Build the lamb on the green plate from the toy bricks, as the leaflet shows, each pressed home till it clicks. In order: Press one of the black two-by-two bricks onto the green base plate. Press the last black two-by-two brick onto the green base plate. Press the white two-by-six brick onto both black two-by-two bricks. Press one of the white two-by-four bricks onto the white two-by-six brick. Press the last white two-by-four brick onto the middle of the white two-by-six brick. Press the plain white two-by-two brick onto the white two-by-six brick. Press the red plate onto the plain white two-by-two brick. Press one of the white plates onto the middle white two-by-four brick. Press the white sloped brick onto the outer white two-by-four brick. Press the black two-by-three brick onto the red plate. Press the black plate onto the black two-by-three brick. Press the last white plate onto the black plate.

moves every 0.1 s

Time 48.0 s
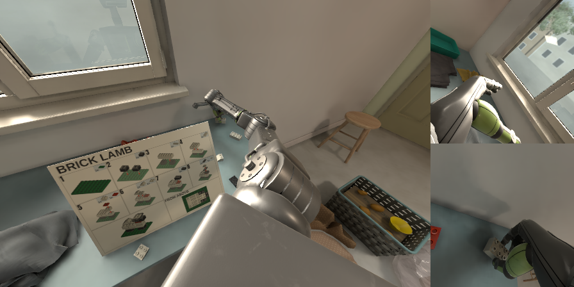C544 R507626435528596499503500600013t515527624i515567625m507544569r490540561l479540555e539581350 L368549247486512598599502514096t515512623i521394624m504394625r487393622l472396602e414611168 E441544

R494484493500483500500m500500497r500500497l500500498
R492486491500482500500
R489486489500481500500t503535485m500500497r500501497l500501498
R487486488500481501500
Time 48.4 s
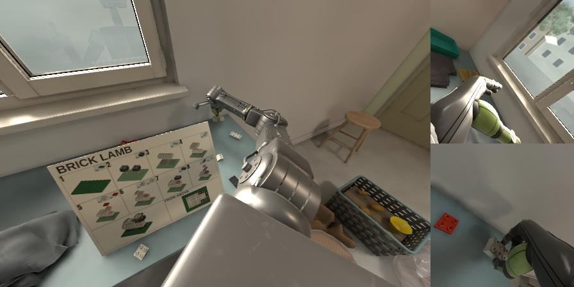C544 R503621432527596507475500597013t515528624i515567625m507544565r490540558l479540553e547577349 L368549247486512598599502514096t515512623i521394624m504394625r487393622l472396602e414611168 E441544

R485487487500482501500
R483489485500482500500m500501498r500501499l500501499
R482490483500481500500
R481490482499481501500
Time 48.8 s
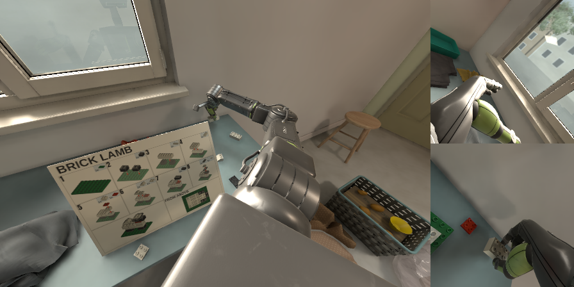C544 R496617426525596514452500588013t515528624i515567625m507545563r490541557l478542552e553572348 L368549247486512598599502514096t515512623i521394624m504394625r487393622l472396602e414611168 E441544

R480491481499481501500r499501499l500500499
R478493480500482500500
R478494480500482500500
R478495480500481501500
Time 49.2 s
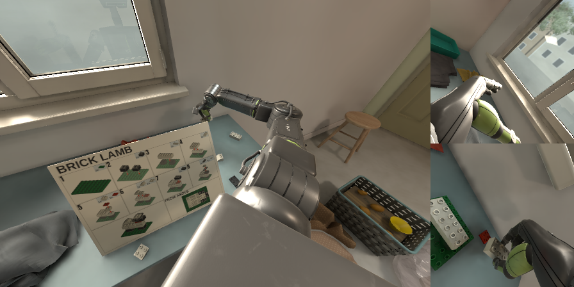C544 R485614418519596520427500569013t515528624i515567625m507545563r490542556l478542551e556568348 L368549247486512598599502514096t515512623i521394624m504394625r487393622l472396602e414611168 E441544

R478496479500481501500
R478496479500482500500
R478497479500482500500
R479498480499481501500
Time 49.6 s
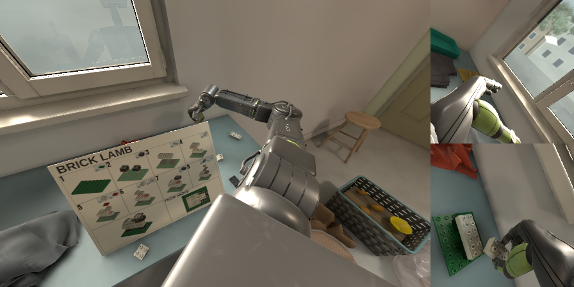C544 R475613409513596525411500546013t515528624i515567625m507545563r490542556l478542551e556569348 L368549247486512598599502514096t515512623i521394624m504394625r487393622l472396602e414611168 E441544

R480499481499481501500
R482499481500481500500
R483499482500481500500
R486499484500482500500
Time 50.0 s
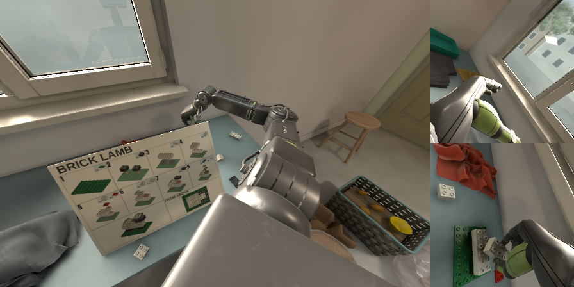C544 R468613402506596527402500522013t515528624i515567625m507545563r490542556l478542551e554572348 L368549247486512598599502514096t515512623i521394624m504394625r487393622l472396602e414611168 E441544

R488499485500482501500
R489500486500481500500
R491499489500481500500
R493500490500481500500
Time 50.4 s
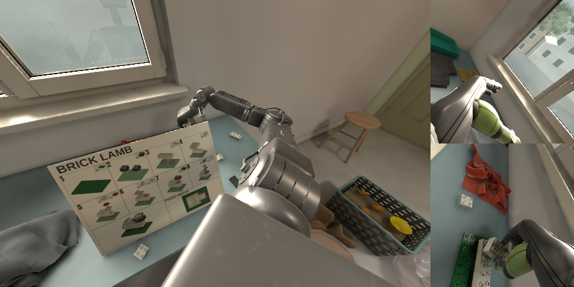C544 R463614396497596527400500490013t515528624i515567625m507545563r490542556l478542551e551575349 L368549247486512598599502514096t515512623i521394624m504394625r487393622l472396602e414611168 E441544

R495500492500481500500
R497500493500481500500
R499500495500482500500
R499501496500484500500
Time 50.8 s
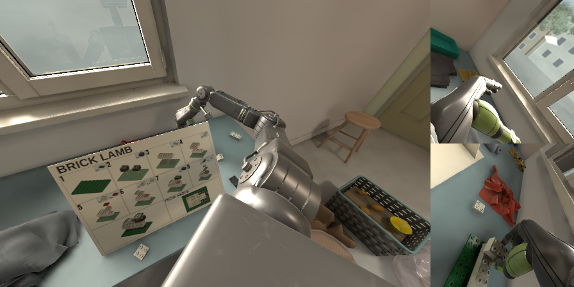C544 R461615394491596526406500466013t515528624i515567625m507545563r490542556l478542551e546578349 L368549247486512598599502514096t515512623i521394624m504394625r487393622l472396602e414611168 E441544

R500501497500487501500
R500501498500491500500
hold
R500499499500499500500
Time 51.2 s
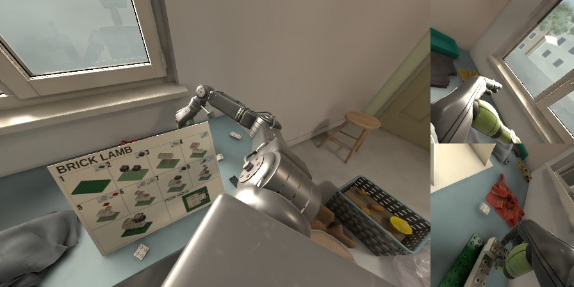C544 R461615394487596524411500454013t515528624i515567625m507545563r490542556l478542551e543580349 L368549247486512598599502514096t515512623i521394624m504394625r487393622l472396602e414611168 E441544

hold
hold
R502501498501499499500
R503504498501497499500
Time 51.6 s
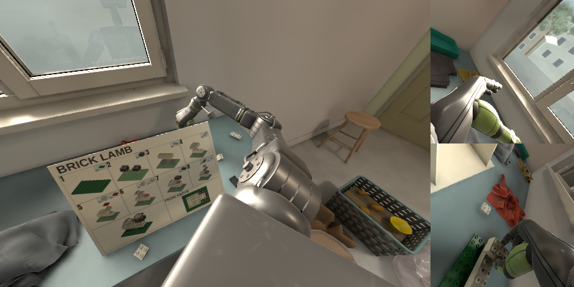C544 R461616394487596524412500453013t515528624i515567625m507545563r490542556l478542551e543580349 L368549247486512598599502514096t515512623i521394624m504394625r487393622l472396602e414611168 E441544

R502504499
R501502499
R500501499
R498500500
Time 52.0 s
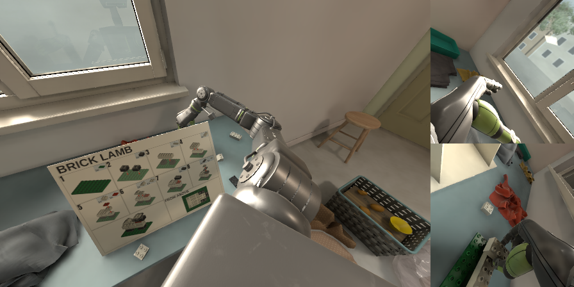C544 R462618394487596524413500451013t515528624i515567625m507545563r490542556l478542551e543581349 L368549247486512598599502514096t515512623i521394624m504394625r487393622l472396602e414611168 E441544

R498500500
R499500499
R500500499
R501500499t503534486i507465484r500501500
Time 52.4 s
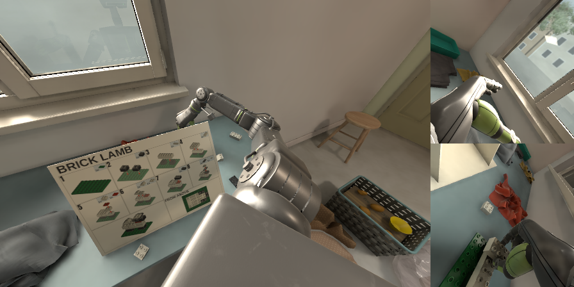C544 R461618394487596524413500451013t515528624i515567625m507545563r490542556l478542551e543581349 L368549247486512598599502514096t515512623i521394624m504394625r487393622l472396602e414611168 E441544

hold
R501500499
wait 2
R501503499
R501506499
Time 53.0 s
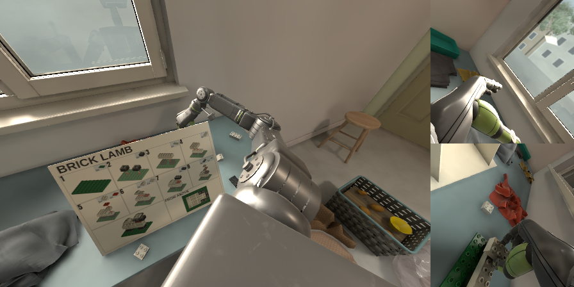C544 R461619394486596525413500451013t514528624i515568625m507545563r490543556l478542551e543581349 L368549247486511598599502514096t515512623i521394624m504394625r487393622l472396602e414611168 E441544

R501510499
R501513499
R500512499
hold
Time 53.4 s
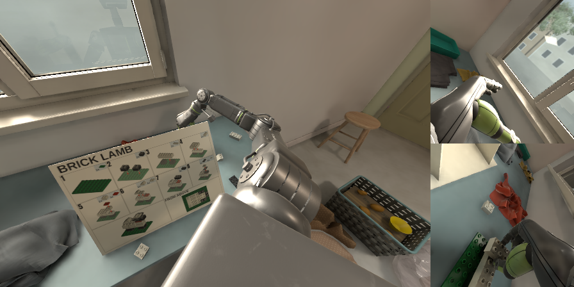C544 R461620394486596525412500452013t514528624i515567625m507545563r490543556l478542551e543582349 L368549247486511598599502514096t515512623i521394624m504394625r487393622l472396602e414611169 E441544

R501505499
R501499499
R500499499
R500499499
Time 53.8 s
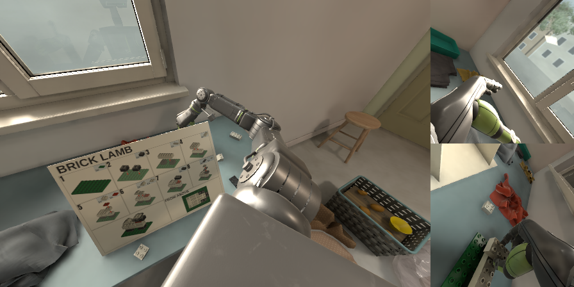C544 R461619394487596524413500451013t514528624i515567625m507545563r490543556l478542551e543581349 L368549247486512598599502514096t515512623i521394624m504394625r487393622l472396602e414611168 E441544

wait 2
Rt501518495i503481495
R500498499t500501500i500499500
Rt500498500i500502500
R500496499t500496500i500504500
R501490499499502499500t500489500i500510500m500499503r500499502l500499501
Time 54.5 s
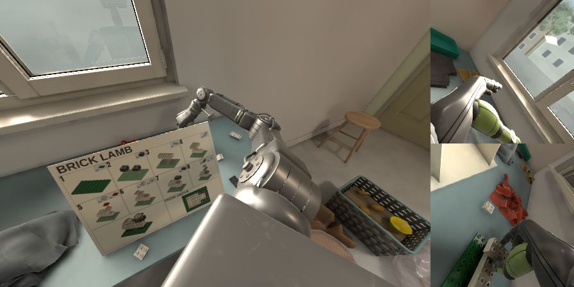C544 R461618393487596524413501451019t514524624i515571625m507545563r490543556l478542551e543581349 L368549247486512598599502514096t515512623i521394624m504394625r487393622l472396602e414611168 E441544

R502484499496506498500t501476499i501523499m500499506r500500504l501497503
R504482499493510497500t501477500i501521500r500499503l501498505
R507483499491513496500m499500506r500498506
R513486499490514496500t500495500i500504500m499500506r500498505
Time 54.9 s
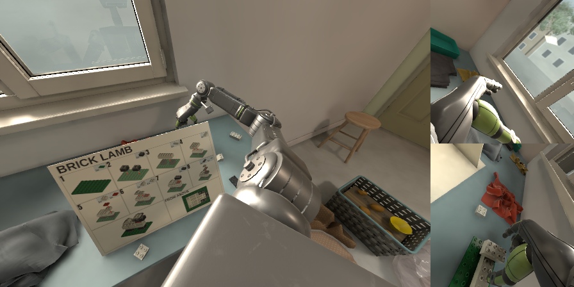C544 R464612393495599515406500466054t515500624i515594625m506544570r490541562l478539556e543578350 L368549247486512598599502514096t515512623i521394624m504394625r487393622l472396602e414611168 E441544

R519489500490514497500r500499505l500501503
R527493501490515497500r500500502
R532497501489515498500r500500502l500500502e525480497
R533499502490513499500
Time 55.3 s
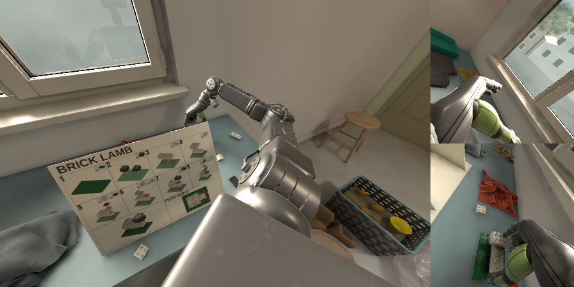C544 R476610393500600499401500487054t515500624i515594625m506544574r490540566l478540558e551572349 L368549247486512598599502514096t515512623i521394624m504394625r487393622l472396602e414611168 E441544

R532501503492511499500l501500501e525471495
R531502502492509499500l501500501e521453497
R527502502493508500500e512437498 Le500500500
R525502504494508500500e504445497
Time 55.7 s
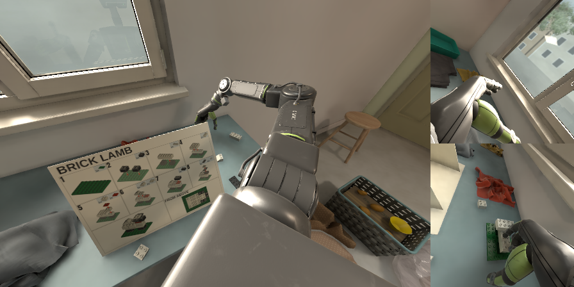C544 R487612394500599489400500499054t515500624i515594625m506544574r490540566l479540559e559553348 L368549247486512598599502514096t515512623i521394624m504394625r487393622l472396602e414611167 E441544

R525502504495508500500
R526503504494508500500
R536505506492511501500
R545507508490513502500e509498495
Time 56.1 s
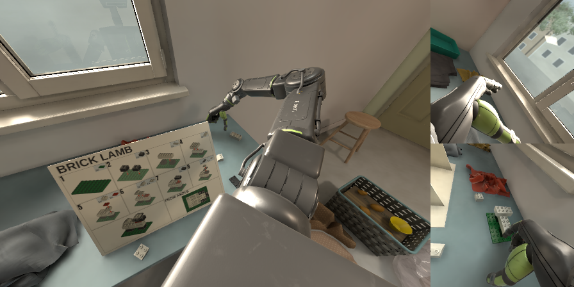C544 R503614397497598478401500516054t515500624i515594625m506544574r490540566l479539559e561542346 L368549247486512598599502514096t515512623i521394624m504394625r487393622l472396602e414611168 E441544

R548507510490514502500e511509496
R544509509489514502500e507513498
R537508508490513502500e503512500
R530506507492511502500e503514500
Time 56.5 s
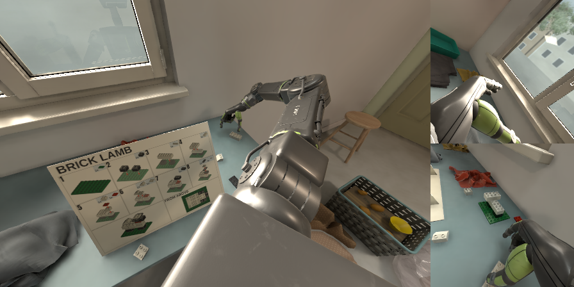C544 R520617401486593466407500536054t515500624i515594625m506544574r490540566l479539559e564545345 L368549247486512598599502514096t515512623i521394624m504394625r487393622l472396602e413611168 E441544

R523504506493510502500e503515500
R516503504494508502500e502513500
R511503503495506502500e501512502
R510502503496506502500e500511501
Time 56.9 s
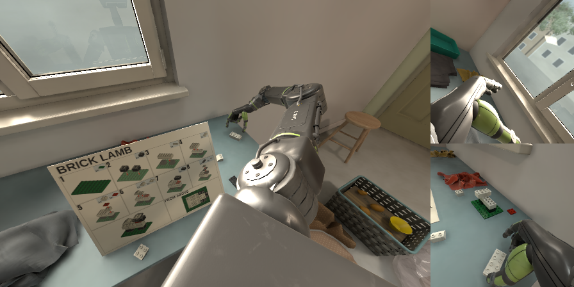C544 R527619403478589460412499547054t515500624i515594625m506544574r490540566l479539559e565551345 L368549247486512598599502514096t515512623i521394624m504394625r487393622l472396602e414611167 E441544

R509501503496506501500e500511500 Le499499501
R508501502496505501500e499509500
R505500502497505502500e499507501
R505501502497506502500e499508500
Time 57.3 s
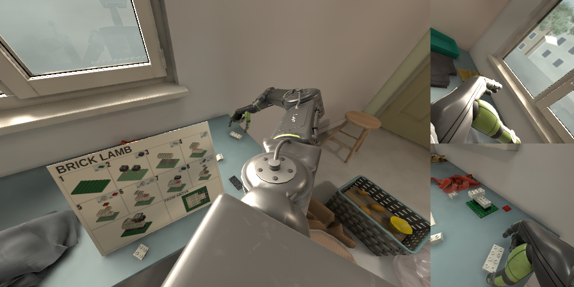C544 R530620404472586457416500554054t515500624i515594625m506544574r490540566l479539559e565555345 L368549247486512598599502514096t515512623i521394624m504394625r487393622l472396602e413611168 E441544

R504500502497506502500e499508499
R503501501497504501500e499507500
R501500500499502501500
hold
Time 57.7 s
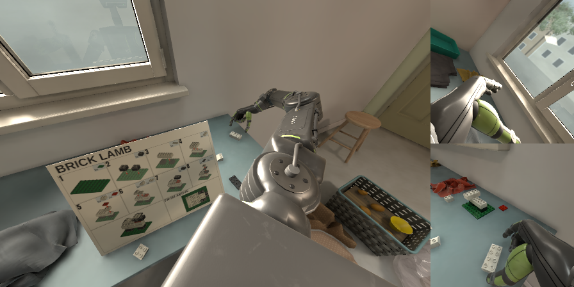C544 R531620405468584456419500558054t515500624i515594625m506544574r490540566l479539559e565557344 L368548247486511598599502514096t515512623i521394624m504394625r487393622l472396602e413610168 E441544

hold
hold
R496505491504500496500t500504501i500496501
R492509486509500493500t500508501i500491501m500500498r500500498l500500499
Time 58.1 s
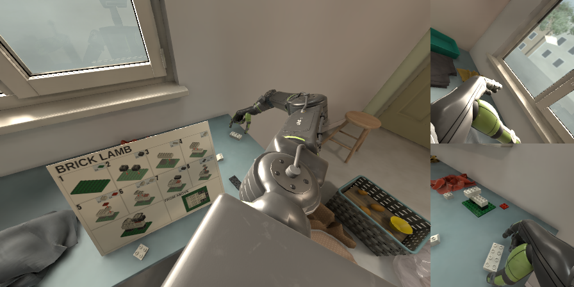C544 R530622403471587459419501558051t515502625i515592626m506544574r490540566l479539559e569557342 L368548247486512598599502514096t515512623i521394624m504394625r487393622l472396602e413610167 E441544

R492512489513500491500t500503500i500496500m501500500r500500499l500499500e528504477
R495516493513500491500t500506500i500494500m500500499r500500498l500500499e518505485
R496516497511500493500t500496499i500505499m500500501r500500501l500500501e511502489
R498513498509500494500m500500501
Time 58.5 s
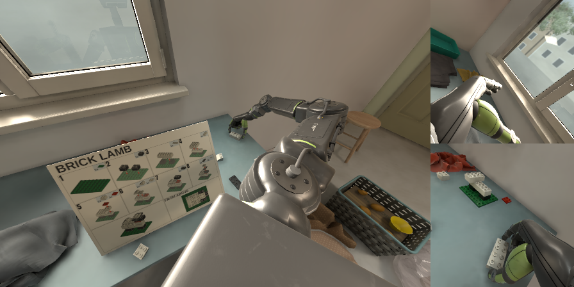C544 R528629401482595475419500558046t515505625i515589625m506544573r490540565l478539559e577559335 L368548247486511598599502514096t515512623i521394624m504394625r487393622l472396602e413610168 E441544

R499507498
hold
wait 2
Rt500506500i500493500
hold
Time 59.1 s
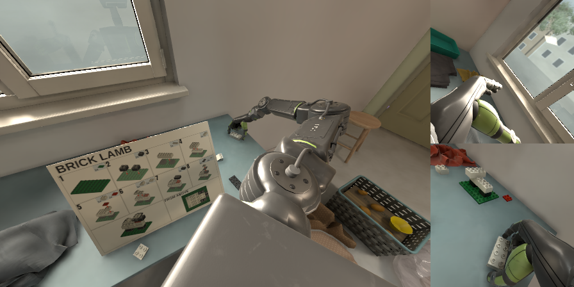C544 R528630401484596477419500558049t515503624i515590625m506544574r490540566l478539559e578559334 L368548247486511598599502514096t515512623i521394624m504394625r487393622l472396602e413610168 E441544

Rt500506500i500493500
Rt500505500i500494500
Rt500505500i500494500
Rt500507500i500493500
Rt502521498i502480498m500500497r500500497l501500498
Rt502535494i503467493
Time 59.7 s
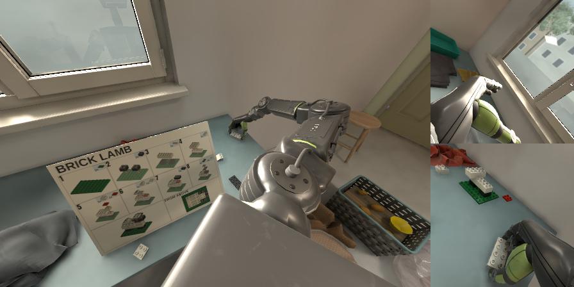C544 R528630401484596477419500558040t515508624i515583625m506544574r490540566l478539559e578559334 L368548247486511598599502514096t515512623i521394624m504394625r487393622l472396602e413610168 E441544

R499494500t503538492i504463491m500500497r500500497l501500497
R497487501t503539491i504462490m500500497r500500497
R491480502t503539491m500500497r500500497l501500498
R481476504m500500497r500500497l500500498
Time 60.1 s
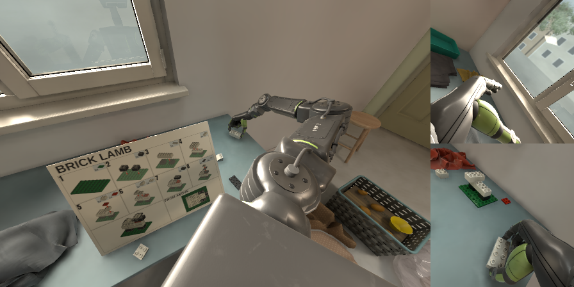C544 R527626402484596477419500559038t515510624i514582625m506544569r490540562l479539556e579558334 L368548247486511598599502514096t515512623i521394624m504394625r487393622l472396602e413610168 E441544

R468478505500500499500m500500497r500500497l500500498
R458483504500502499500
R453487501500505500500m500500497r500501497l500501498
R452490498501510500500
